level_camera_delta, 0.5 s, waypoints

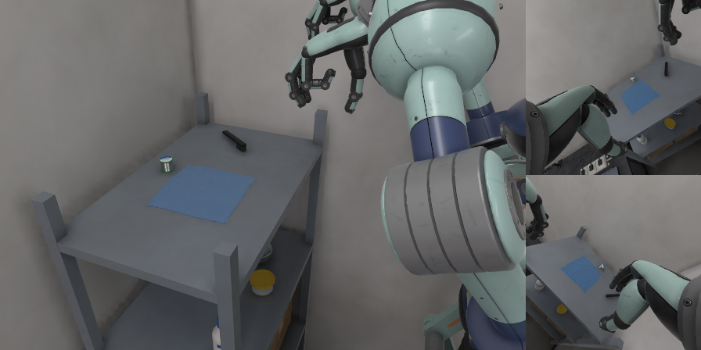R 145 180 796, 2 99 15, -98 -1 19, 58, tips 15 9 124, 24 80 125, 6 84 125, -10 40 66. L 100 221 587, -1 100 3, 92 2 -39, 58, tips 15 -9 124, 24 -80 125, 6 -84 125, -10 -40 66. Camera 911, 0 52 85, 100 0 0

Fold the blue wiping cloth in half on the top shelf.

R390551495516479498480t500510500i500492500m500489500r500500500 L404560515505502502480t500490500i500508500m501511500r500500500
